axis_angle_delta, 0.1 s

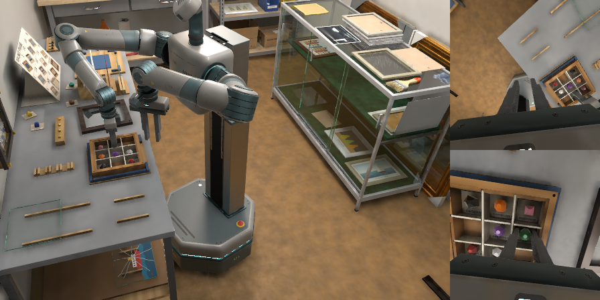R 457 -86 29, 0 0 -100, -36 -93 0, 32. L 436 265 282, 0 0 -100, 64 -77 0, 31. Base. Camera 976 1361 1190, -49 -61 -63, -79 61 2

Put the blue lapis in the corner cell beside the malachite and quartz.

right position: 0.0 0.0 1.7; rotation: 0.57 -0.75 0.34 0.1; gripper: 4.0
base: 0.0 0.0 0.0
